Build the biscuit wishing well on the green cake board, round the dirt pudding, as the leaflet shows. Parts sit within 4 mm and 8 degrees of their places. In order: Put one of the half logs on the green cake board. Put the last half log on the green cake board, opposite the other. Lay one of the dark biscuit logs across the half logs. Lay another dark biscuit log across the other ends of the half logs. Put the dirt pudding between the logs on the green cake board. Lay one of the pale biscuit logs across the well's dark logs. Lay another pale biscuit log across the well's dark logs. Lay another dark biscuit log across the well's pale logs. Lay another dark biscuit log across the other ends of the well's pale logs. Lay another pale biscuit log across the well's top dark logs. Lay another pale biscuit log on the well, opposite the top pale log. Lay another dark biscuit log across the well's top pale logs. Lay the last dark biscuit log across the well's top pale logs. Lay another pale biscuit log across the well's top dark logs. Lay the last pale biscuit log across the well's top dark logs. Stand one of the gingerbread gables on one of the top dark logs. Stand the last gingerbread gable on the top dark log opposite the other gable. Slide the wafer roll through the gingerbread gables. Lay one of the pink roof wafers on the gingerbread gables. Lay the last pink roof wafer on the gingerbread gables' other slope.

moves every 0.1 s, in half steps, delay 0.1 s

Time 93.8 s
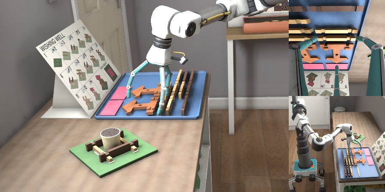C524 R490642564475597505436487424147t500420700i570540700m431540699e588571607

Rt500499500i500499500m501499500
Rt500502501i495494502m503498501
Rt500507502i490491503m507496502
Rt500509501i490493502
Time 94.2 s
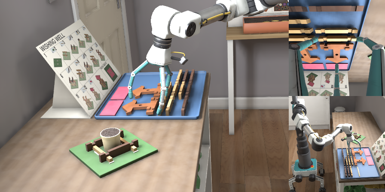C524 R490642564475597505436487424138t500423700i567539700m438536700e588571607

Rt500511501i490492501m508496500
Ri491490501
Rt500509501i491488501
Ri492487501
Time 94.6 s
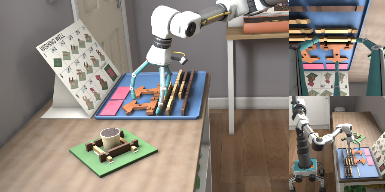C524 R490642564475597505436487424127t500426700i565541700m449530700e588571607

hold
hold
R500484496
R498470492500498500500
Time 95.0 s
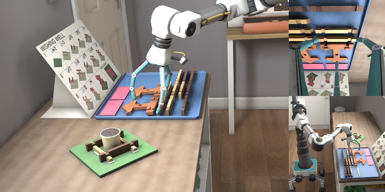C524 R490642564475597505436487424127t500426700i566540700m449530700e588571607

R488448474500492500500
R476434455500486500500
R459428428500478500500
R447434407500472500500
